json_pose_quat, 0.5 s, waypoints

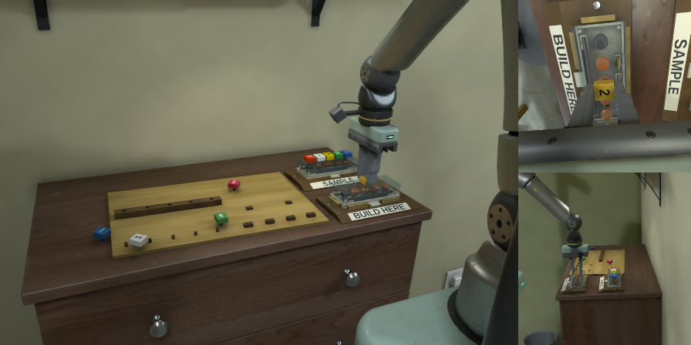R 440 -20 65, 1 0 -100, 100 2 1, 23. Base. Camera -296 517 433, 86 -33 -38, -35 -94 2
{"arm": {"position": [0.440, -0.020, 0.065], "rotation": [0.001, 0.700, 0.714, 0.003], "gripper": 0.023}, "base": [0.000, 0.000, 0.000]}

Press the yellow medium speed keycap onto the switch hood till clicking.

{"arm": {"position": [0.440, -0.020, 0.055], "rotation": [0.000, 0.699, 0.715, 0.002], "gripper": 0.000}}
